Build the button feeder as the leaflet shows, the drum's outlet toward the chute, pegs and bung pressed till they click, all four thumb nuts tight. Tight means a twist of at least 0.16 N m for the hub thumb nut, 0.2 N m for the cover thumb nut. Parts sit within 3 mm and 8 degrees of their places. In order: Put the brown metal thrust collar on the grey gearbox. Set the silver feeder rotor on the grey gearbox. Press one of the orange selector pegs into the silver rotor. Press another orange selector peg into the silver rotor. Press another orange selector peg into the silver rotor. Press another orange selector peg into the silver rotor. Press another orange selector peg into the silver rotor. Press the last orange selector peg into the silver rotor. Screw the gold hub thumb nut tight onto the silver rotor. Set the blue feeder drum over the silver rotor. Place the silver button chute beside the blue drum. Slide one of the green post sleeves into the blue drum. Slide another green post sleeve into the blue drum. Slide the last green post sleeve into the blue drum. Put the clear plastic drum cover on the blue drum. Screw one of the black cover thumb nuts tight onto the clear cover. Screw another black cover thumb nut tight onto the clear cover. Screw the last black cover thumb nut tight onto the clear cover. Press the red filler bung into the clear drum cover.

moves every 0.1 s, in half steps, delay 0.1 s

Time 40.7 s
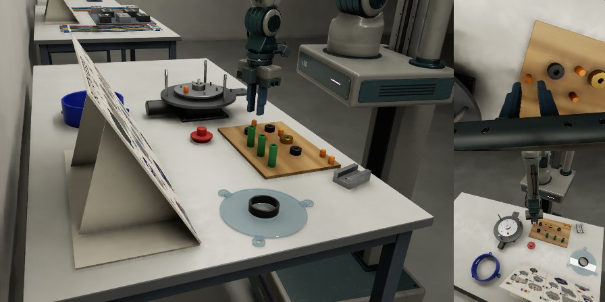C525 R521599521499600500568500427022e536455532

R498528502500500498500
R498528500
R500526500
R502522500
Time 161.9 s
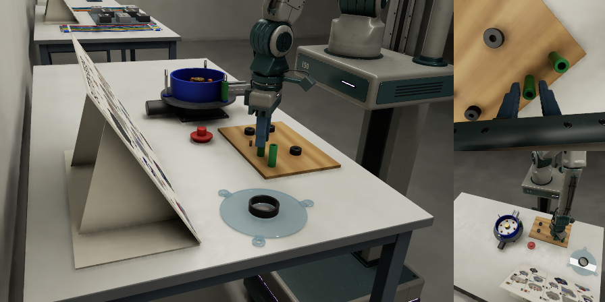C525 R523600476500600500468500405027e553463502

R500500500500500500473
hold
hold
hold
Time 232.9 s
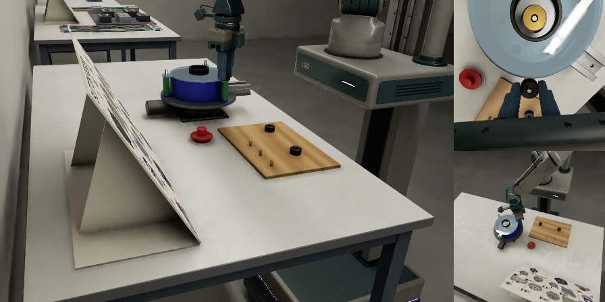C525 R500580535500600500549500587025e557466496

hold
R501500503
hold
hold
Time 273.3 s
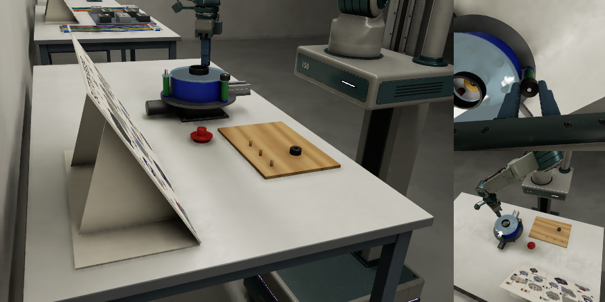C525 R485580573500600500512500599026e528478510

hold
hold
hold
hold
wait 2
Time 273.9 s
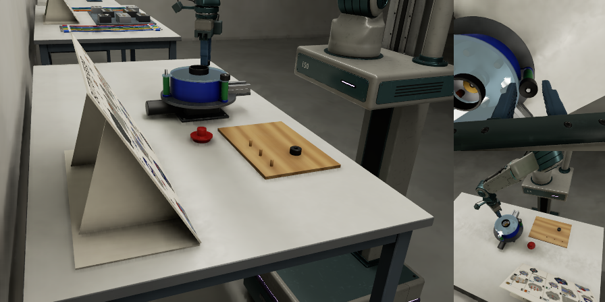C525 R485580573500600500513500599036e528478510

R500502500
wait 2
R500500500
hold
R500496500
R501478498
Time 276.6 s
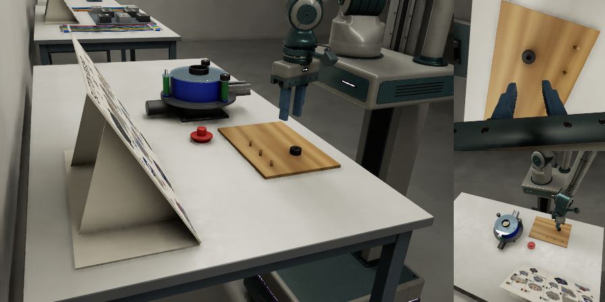C525 R541592483499600500433500426036e588459494

R512550479500484500500
R503528492
R498508499498500499500
hold
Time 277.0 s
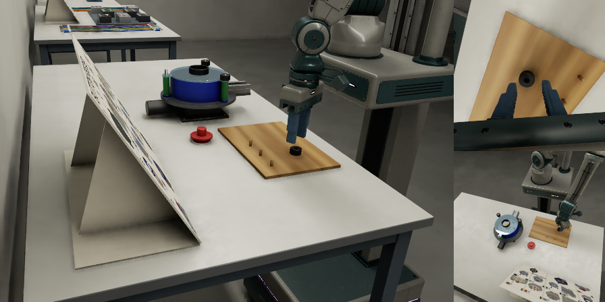C525 R543599480499600500439500421036e585464490

R499498502
hold
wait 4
R503510503
R504520506501500498500
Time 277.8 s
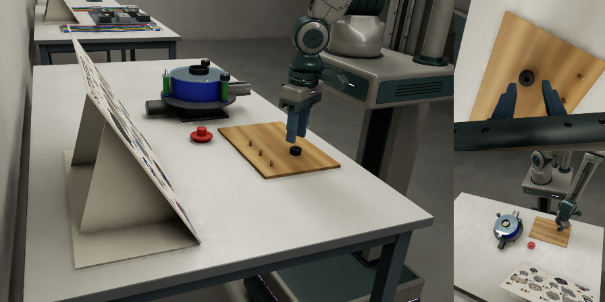C525 R543599480499600500439499421036e585464490

R505526504
R502526501
R502526501
R499522502
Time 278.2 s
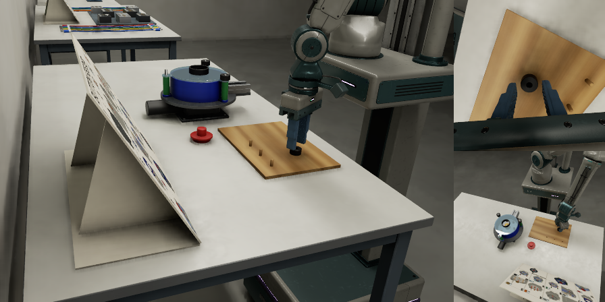C525 R544605481500600500439500421036e581467488

R499514502
hold
hold
R500498500500500500464
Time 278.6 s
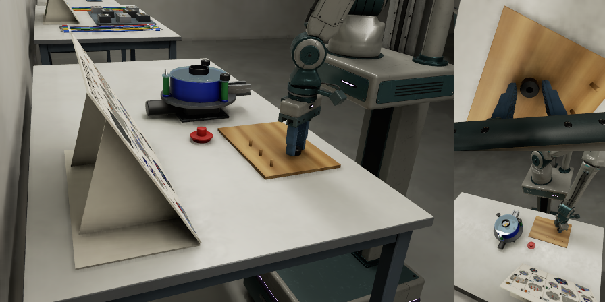C525 R544607481500600500439500421036e579468487

R500500500
hold
R500500500
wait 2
R497476503500496500500
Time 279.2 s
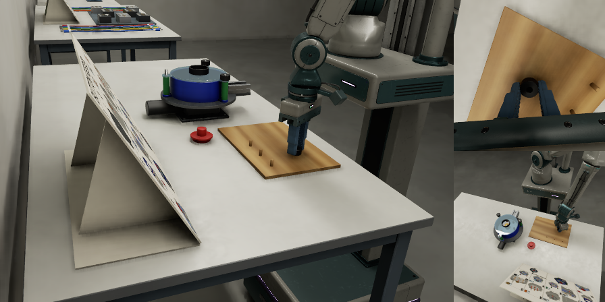C525 R544607481500600500439500421025e579469487

R489452507500488500500
R471430522500464500500
R449422537500440500500e488444553
R432426550501422498500
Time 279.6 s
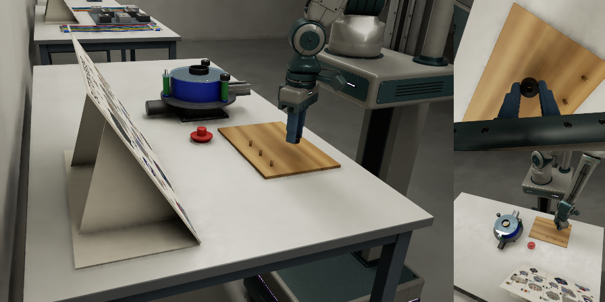C525 R539596484500600500455500411025e580458496

R425436556501412498500
R423444558501410498500
R423450558502410501500
R423454556502410501500
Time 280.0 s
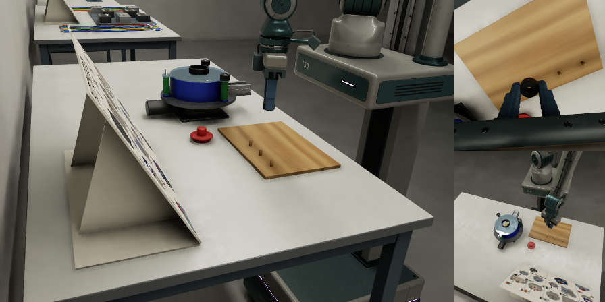C525 R523582496501600500519499402025e568449510

R421458555500408500500e456482554
R421460555501408498500
R423460556500410500500
R423462556500410500500
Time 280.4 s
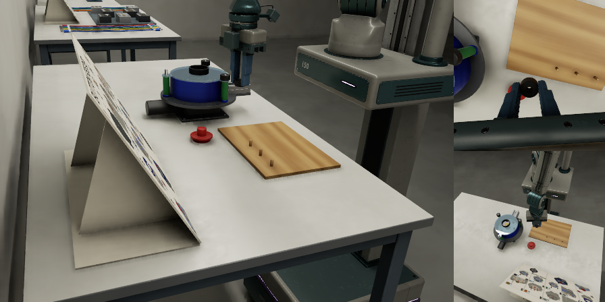C525 R505572508501600500578499437025e558445523

R423466556500408500500
R423470556500408500500
R423472556500410500500e460502543
R423476556500410500500e459508539
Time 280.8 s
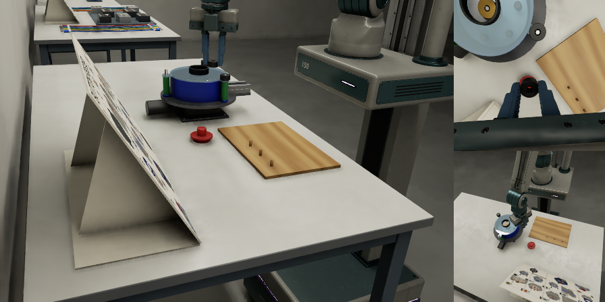C525 R488565521500600500600500501025e549445534

R426482555500410500500e455512539
R428494553500414500500
R432506550500420500500
R440524545500426500500
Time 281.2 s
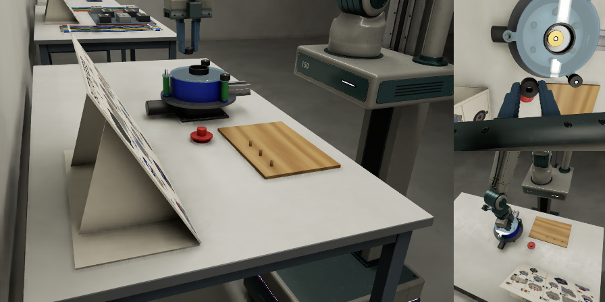C525 R472562533501600500579499562025e538449542

R447538537499436502500
R464546525499458502500
R482544515500478500500
R494526504499490502500
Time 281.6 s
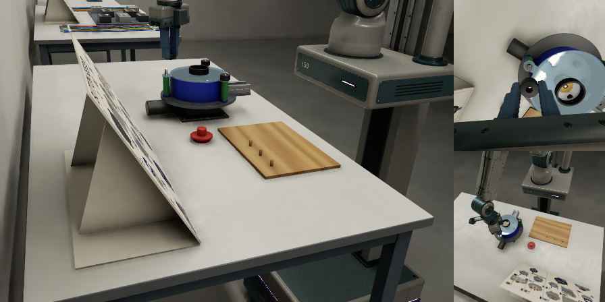C525 R463571540500600500548500588025e528455547

hold
hold
hold
hold
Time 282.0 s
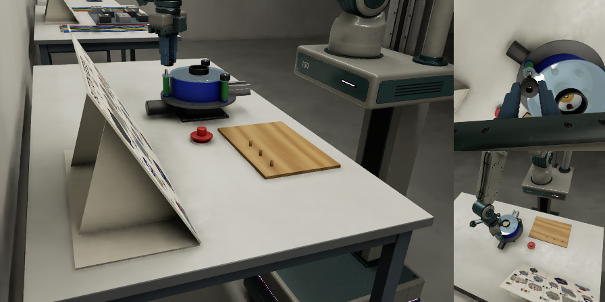C525 R462573540499600500546500589025e528456547

R500500500
R499502502501500498500
R497506503
R494510504
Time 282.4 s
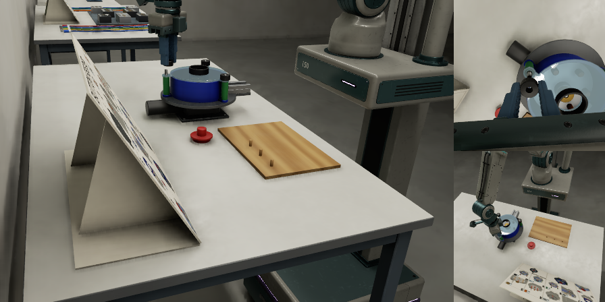C525 R462573540500600500546500589025e527456547

R495510502
R495510502
R495508502
R497506501
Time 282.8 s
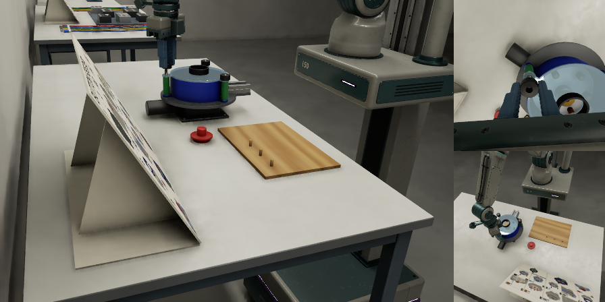C525 R461575541500600500546499589025e525458547

R499506502
R500506500
R500508500
R502508501
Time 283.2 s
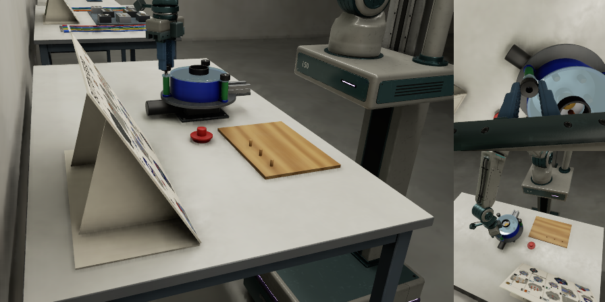C525 R460576541500600500546500589025e524459547

R502510501
R500508500
R500506500e498506495
R501504498e498504493
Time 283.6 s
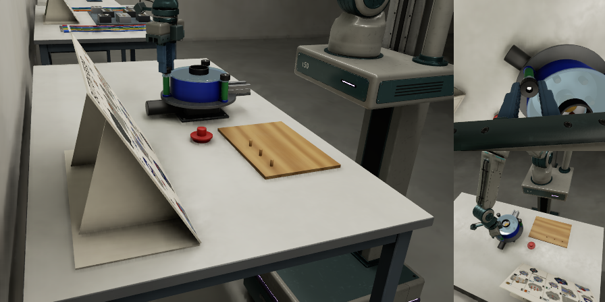C525 R460578541500600500546500589025e524459547

Re499502497
hold
hold
R500504500500544500500
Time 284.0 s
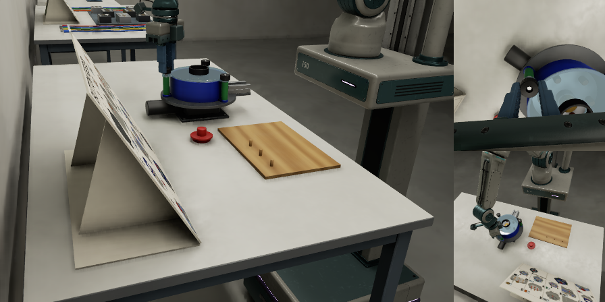C525 R460578541500600500546500589025e524460547

R500504500500590500500
R498504499500608500500e502510456
R498504499500610500500
R498504499502610501500
